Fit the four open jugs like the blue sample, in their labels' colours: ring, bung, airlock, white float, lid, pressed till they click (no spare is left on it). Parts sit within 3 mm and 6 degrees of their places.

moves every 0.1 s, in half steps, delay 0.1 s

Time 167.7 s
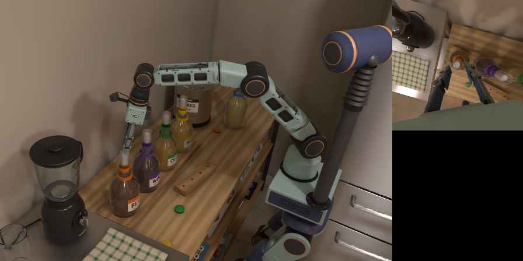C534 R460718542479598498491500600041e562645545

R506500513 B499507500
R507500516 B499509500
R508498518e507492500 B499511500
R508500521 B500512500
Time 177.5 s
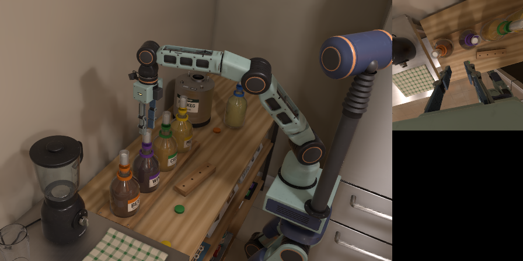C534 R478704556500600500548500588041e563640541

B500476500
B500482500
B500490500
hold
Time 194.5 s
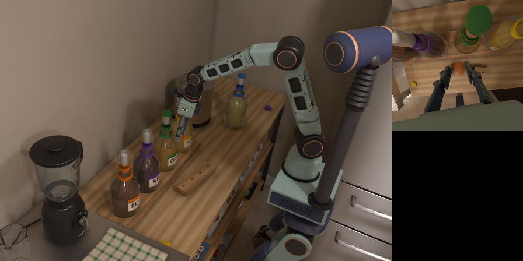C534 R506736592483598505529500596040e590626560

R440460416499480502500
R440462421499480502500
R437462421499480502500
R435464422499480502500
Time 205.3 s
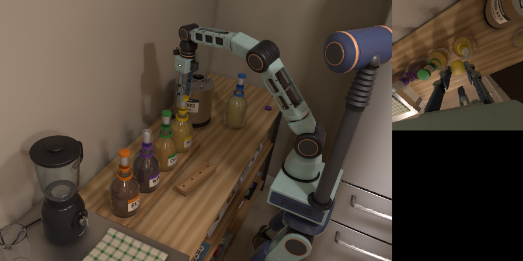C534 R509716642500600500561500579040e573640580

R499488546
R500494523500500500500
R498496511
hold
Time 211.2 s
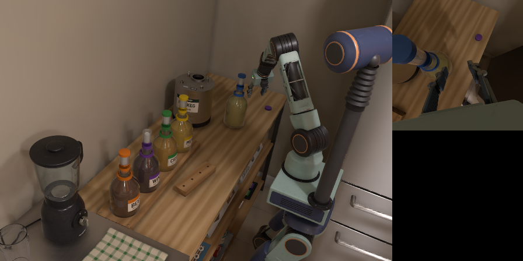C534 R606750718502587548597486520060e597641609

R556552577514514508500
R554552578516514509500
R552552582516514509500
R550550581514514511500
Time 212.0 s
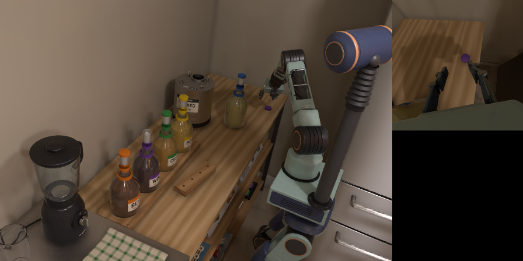C534 R630773752504577564600497498060e617665636

R536548572
R526538555503500502500
R518524536
R507512520
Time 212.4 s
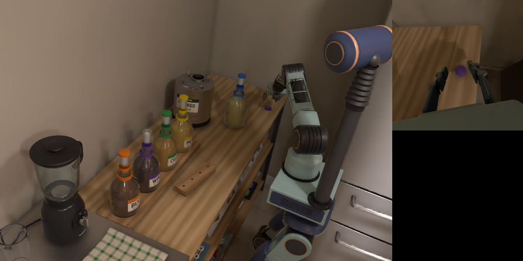C534 R638783766504575566600500495060e623684644

R501504510
hold
R499500502
hold
hold
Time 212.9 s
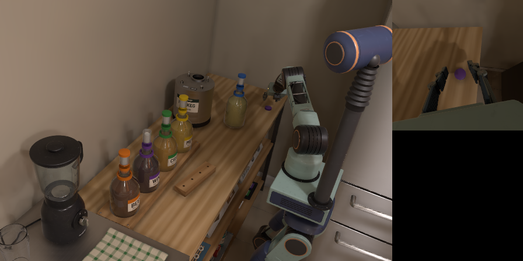C534 R638784768503574567600500495060e624689645

hold
R498522499
R497546498
R498556499
R499544502
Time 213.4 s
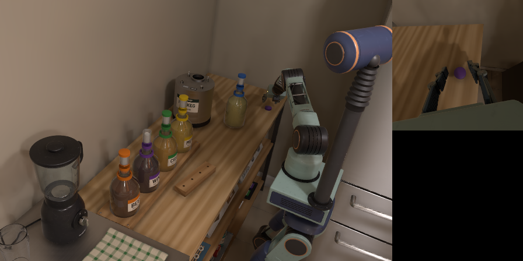C534 R638789768503574567600500495060e624692646

R500528500
R500514500500500500473
R500504500
hold
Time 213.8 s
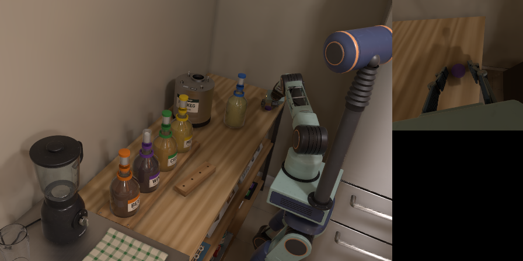C534 R638795768503574567600500495060e625698647

hold
hold
hold
hold
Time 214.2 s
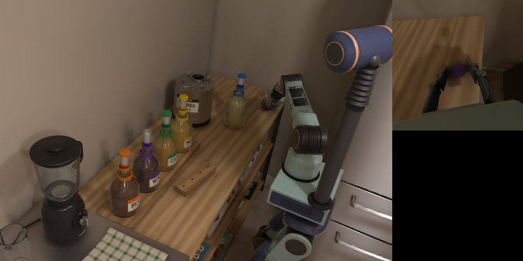C534 R638795768503574567600500495053e625698647

hold
hold
hold
R498478496
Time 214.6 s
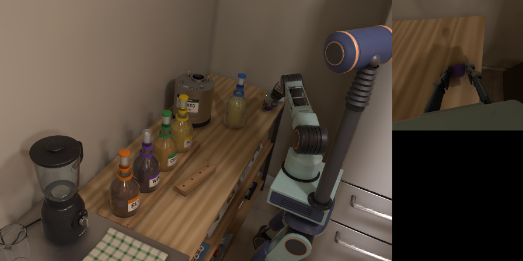C534 R638795768503574567600500495041e625698647

R494454487
R484432468497492498500
R474428445494484499500
R465428430494482499500
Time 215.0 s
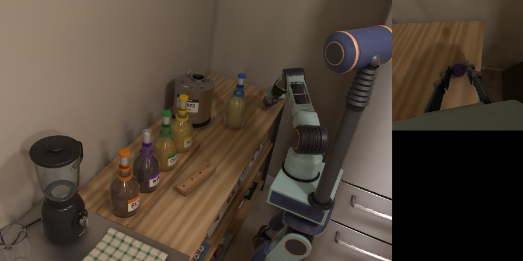C534 R636787764502574567600499497040e625687645

R459436420492482498500
R454444417492480498500
R454448417492480498500e506414450
R450450415493480500500e503422448
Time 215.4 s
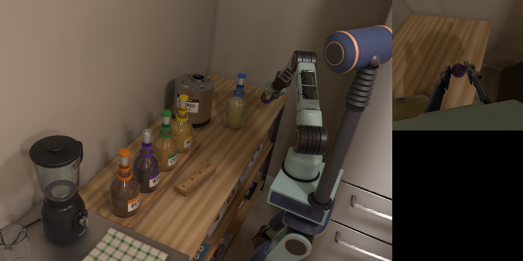C534 R627773748495577563599498511040e629664636

R448454416493480500500e501428447
R446458415494480499500e501436447
R445460416494482499500e499442446
R440462416494482499500
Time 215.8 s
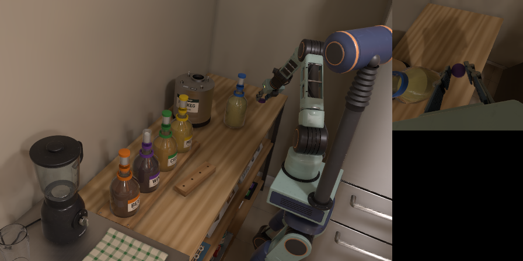C534 R616763730487580559597497525040e630648624

R440464416494480499500
R438466417496480500500
R437466418496480500500
R436468420496480500500
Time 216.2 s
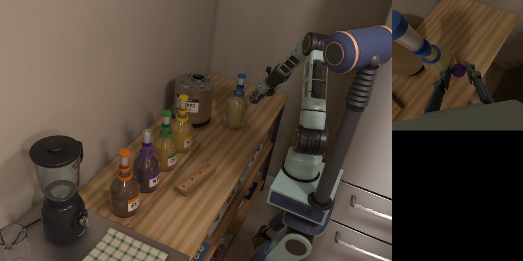C534 R603755712480581554592497538040e629637612

R433470421496480500500
R431470420496480500500
R429470419497480501500
R427472422496480502500
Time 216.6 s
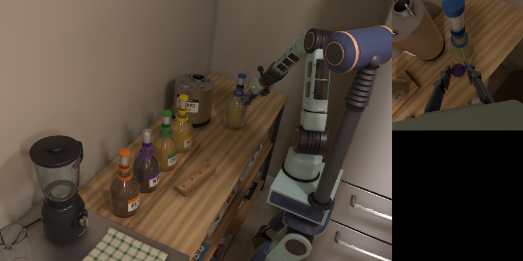C534 R589748695473583549586498551040e627629600

R429474423497480501500
R429474423497480501500
R426474424499480502500
R427474427499480502500
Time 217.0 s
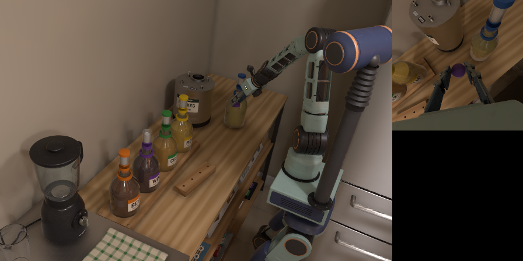C534 R573742678465583543577499563040e624624589

R426476424499480502500
R425476423498480503500
R426476424498480503500
R426476424499480502500
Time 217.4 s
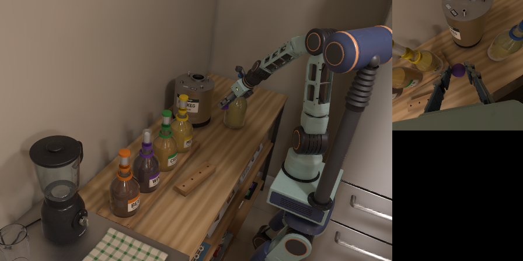C534 R557736661458583537567501574040e622621579

R426478421501480503500
R426478421501480503500
R426478424500482504500
R427476422500480504500
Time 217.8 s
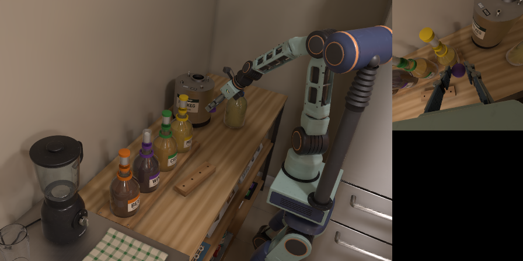C534 R541731644452582531556501583040e620619571

R428478421500480504500
R428478421501480505500
R427478420502480504500
R428476421502482504500
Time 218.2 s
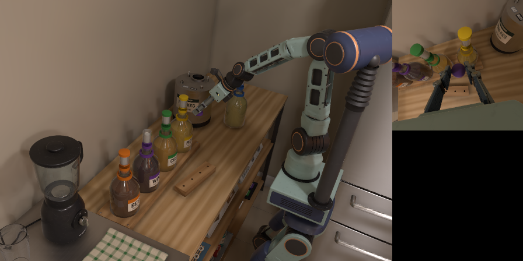C534 R525727627446580524543502590040e619619567

R428476421501482505500
R428478421501480505500
R428478421503480506500
R427480420503480506500
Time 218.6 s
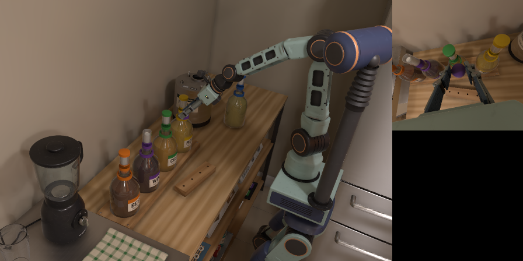C534 R510722610440578518530501595040e617619565

R427478420503482506500
R425478423501484505500
R424478425501488505500
R425482430501492503500
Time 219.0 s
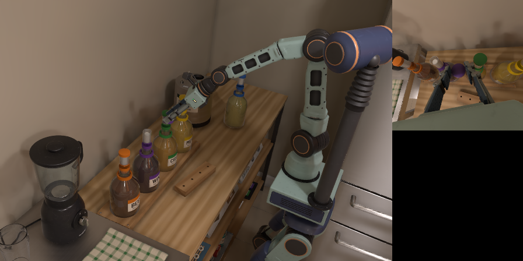C534 R494717593435575512517500598040e612620567

R431484436
R446488454
R465492472
R480494486
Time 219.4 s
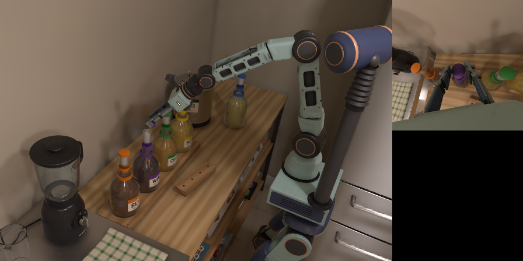C534 R479713580435575510514499599040e603622566

R492498493
R498500496
R500498500
hold
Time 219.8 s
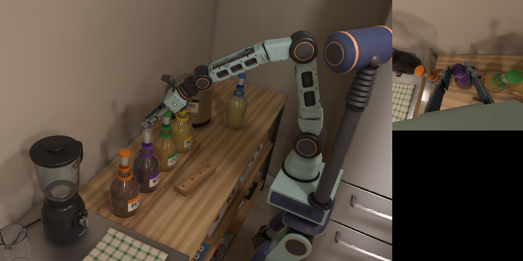C534 R476713578434575509514500599040e601622566

hold
hold
R500522500
R500540500
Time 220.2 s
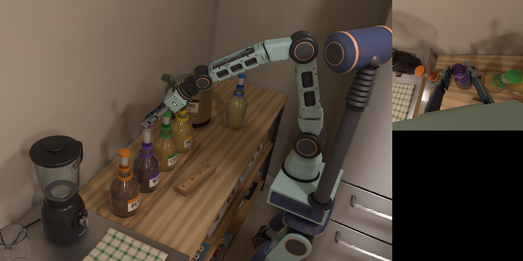C534 R476713578434574510514500599040e601622566

R499542502
R500530500
R500524500
R501526498
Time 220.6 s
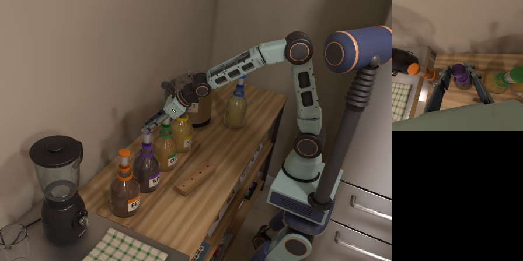C534 R476720578434574509514500599040e598623566

R499528502
R502532501
R500534500
hold
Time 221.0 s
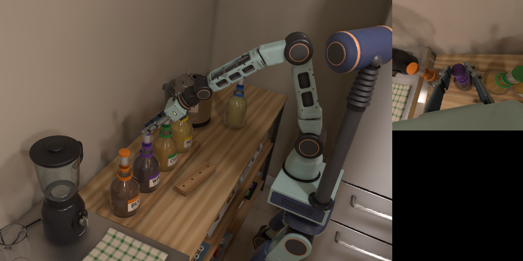C534 R476722578432573510514500599040e597624565

R499532502
hold
R499530502
R499520502
R499508502
R500504500
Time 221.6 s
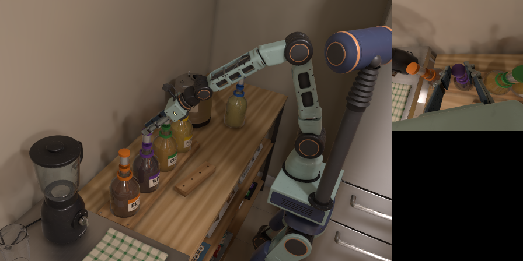C534 R476722578432573509514500599040e597624565

R500502500499500497520
R500500500
hold
hold
